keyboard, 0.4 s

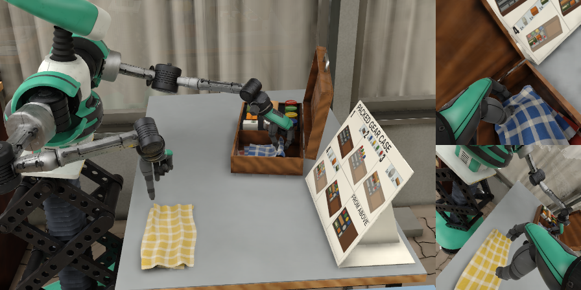R -188 718 1171, 1 100 0, -5 0 100, 69, tips 15 5 125, 24 89 125, 6 89 125, -10 40 66, -21 39 59. L 184 834 1580, -2 100 1, -99 -2 13, 0, tips 15 -40 123, 23 -56 124, 7 -55 125, -10 -43 56, -22 -42 51. Base. Camera 1702, -1 46 89, 100 3 0

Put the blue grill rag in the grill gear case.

L> d2 f3 s1 j3 x1
